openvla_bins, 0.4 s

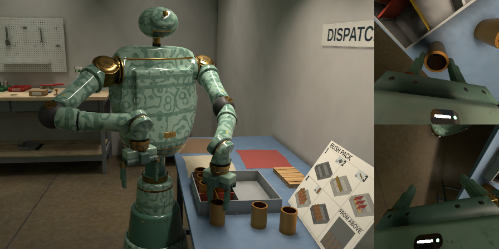R -164 198 1170, -1 97 24, 84 -12 53, 110. L 109 280 1176, -2 97 25, 77 17 -61, 55. Base. Camera 634, 1 -97 -24

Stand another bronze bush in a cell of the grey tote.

128 128 128 128 128 128 255 129 91 119 128 128 128 104 128 128 128
